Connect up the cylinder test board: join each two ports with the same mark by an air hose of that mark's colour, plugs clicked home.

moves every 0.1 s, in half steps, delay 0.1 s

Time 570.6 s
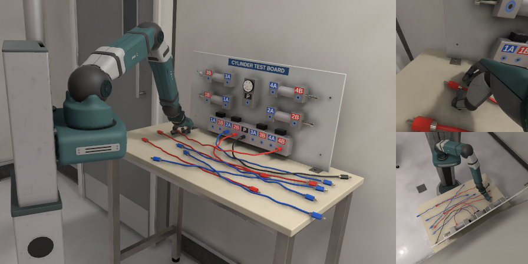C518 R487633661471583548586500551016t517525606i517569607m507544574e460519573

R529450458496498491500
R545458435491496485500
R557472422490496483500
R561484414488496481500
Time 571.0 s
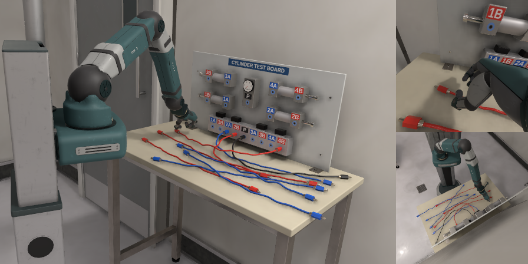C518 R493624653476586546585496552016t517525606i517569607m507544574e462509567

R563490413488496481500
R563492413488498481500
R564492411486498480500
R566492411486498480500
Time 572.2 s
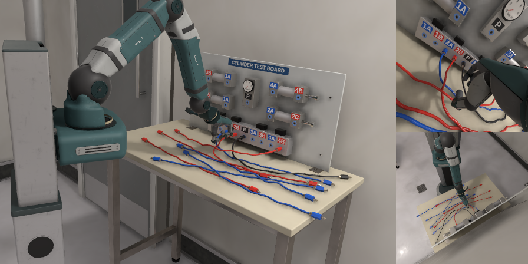C518 R534619598511598517578481560016t517525606i517569607m507544574e479494543

R566492409481500487500
R566494409481500487500
R566494409481500487500
R566494409480500489500
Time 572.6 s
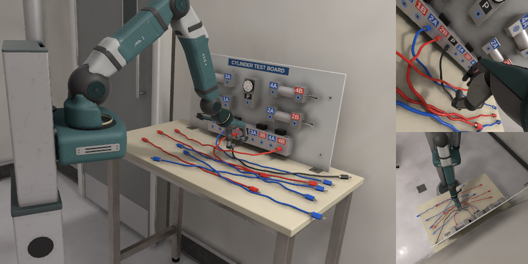C518 R548617579521598504576481562016t517525606i517569607m507544574e483493534

R566492409480500491500
R568492410480500491500
R566494409478498490500
R566494409478498490500
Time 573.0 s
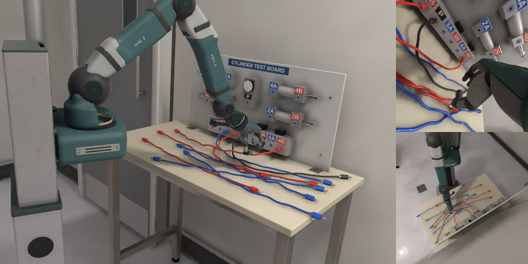C518 R562616560528595490575485565016t517525606i517569607m507544574e488493526

R566494409477498492500
R566494409479498493500
R566494409479498495500
R566494409479498495500
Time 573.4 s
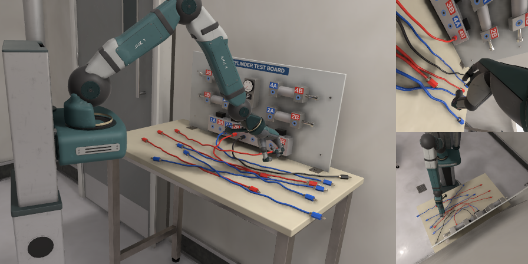C518 R576615542534591476573491568016t517525606i517569607m507544574e492495518

R564496409477496494500
R564498411477496494500
R563504415478496497500
R555516423480496497500
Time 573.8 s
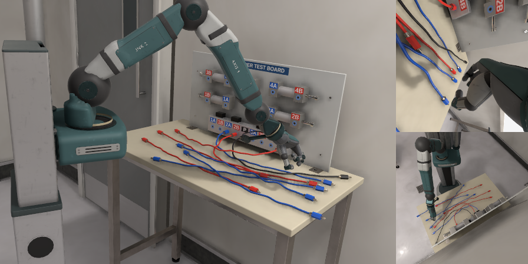C518 R589614523538584462571500571016t517525606i517569607m507544574e497498511

R537532445486498499500
R520536470492498498500
R507524487
hold
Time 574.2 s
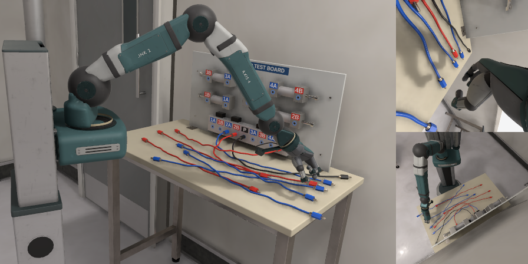C518 R598619511540580455569506572016t517525606i517569607m507544574e503506506

R500500500
hold
R500504502
R500518502
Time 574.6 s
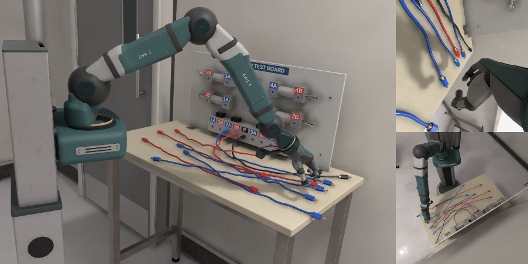C518 R598620511540579455569506572016t517525606i517569607m507544574e503506506

R499532504
R499540504
R499542504
R500538502498498500500
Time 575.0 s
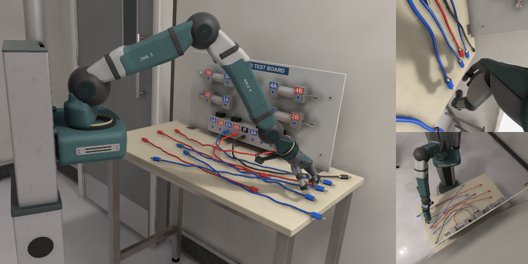C518 R598626511540580455569506572016t517525606i517569607m507544574e505510507

R500534502
R500524502
R500516502
hold
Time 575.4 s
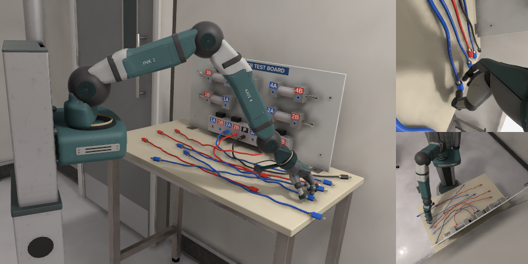C518 R598633512541579455568507573016t517525606i517569607m507544574e508515507

hold
Rt500502500i500498500
Rt501505500i501495500
hold
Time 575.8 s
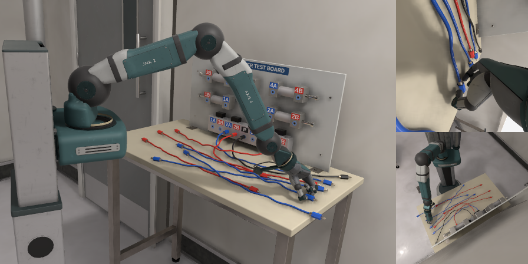C518 R598634512541579455568506573016t517525606i517568607m507544574e508516507

Ri501495500
Ri500495500
Rt500501500
Rt499497500i500495500
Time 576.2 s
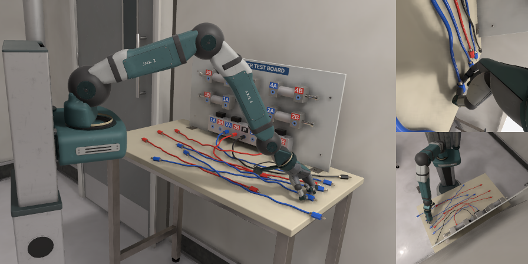C518 R598634512541579455568506573007t518530606i518562608m507544574e508516507

Rt500497500i501495500
Rt500497500
Ri500495500
Ri500495500
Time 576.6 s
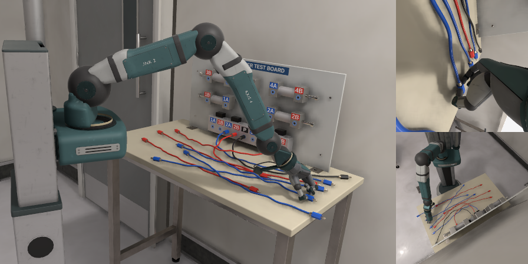C518 R598633512541579455568506573008t517527606i519557608m507544574e508516507

Rt500502500i500499500
Rt501511497i502493495m500500498
Rt502519492i503486489m500500497
Rt502518491i503484489m500500497
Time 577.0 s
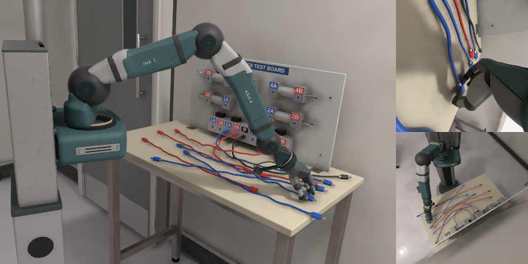C518 R598633512541579455568506573005t517529607i519556608m507544573e508516507

R490492508t502518489i503483487m500500497
R476480521500496500500t501516490i503484489m500500497
R459476539500492498500t501514491i503485490m500500497
R443482556500490498500t499509493i502489493m500500497
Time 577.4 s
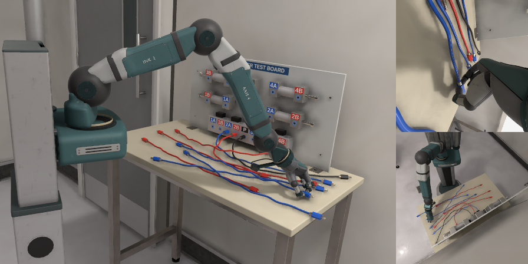C518 R595631515542579455567506574004t519531608i519556608m507544569e507513508

R429488567500486500500m500500497
R424490572500484502500m500500497
R422490573500482502500t499511492i503486491m500500497
R422488573498482501500t499513490i503484489m500500497
